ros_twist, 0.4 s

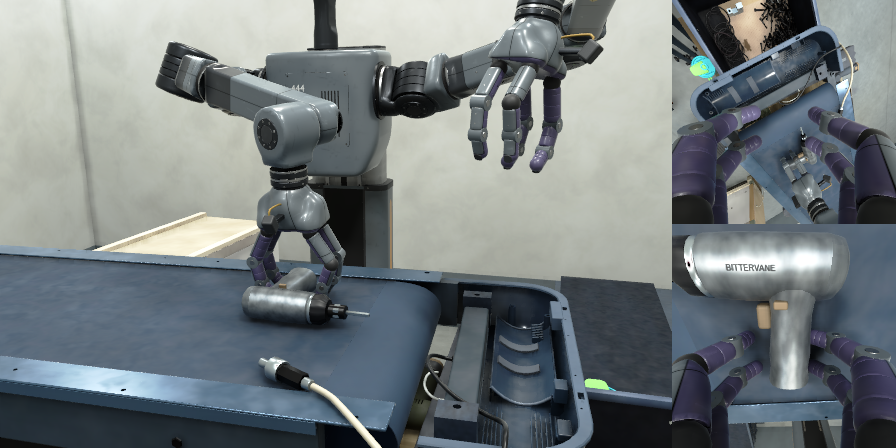R 654 154 229, -9 1 -100, 0 -100 -1, 64, tips 22 -45 176, 22 38 175, -22 40 175, -22 -39 175. L 684 487 463, 24 -14 -96, 88 -39 28, 59, tips 22 39 176, 22 -39 176, -22 -39 176, -22 39 176. Camera 1568 538 582, -92 -32 -24, -32 95 -3

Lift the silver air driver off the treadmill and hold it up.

right_twist: {linear: {x: 0.000, y: 0.000, z: 0.000}, angular: {x: 0.00, y: 0.00, z: 0.00}}
right_gripper: {position: 0.018}
right_thumb: {thumb_x: 0.000, thumb_y: 0.095, thumb_z: -0.036}
right_index: {index_x: 0.000, index_y: -0.124, index_z: -0.064}
right_middle: {middle_x: 0.000, middle_y: -0.118, middle_z: -0.056}
right_ring: {ring_x: 0.000, ring_y: 0.120, ring_z: -0.059}
left_twist: {linear: {x: 0.003, y: -0.001, z: 0.000}, angular: {x: 0.00, y: 0.00, z: 0.00}}
left_gripper: {position: 0.060}
left_thumb: {thumb_x: 0.000, thumb_y: 0.000, thumb_z: 0.000}
left_index: {index_x: 0.000, index_y: 0.000, index_z: 0.000}
left_middle: {middle_x: 0.000, middle_y: 0.000, middle_z: 0.000}
left_ring: {ring_x: 0.000, ring_y: 0.000, ring_z: 0.000}
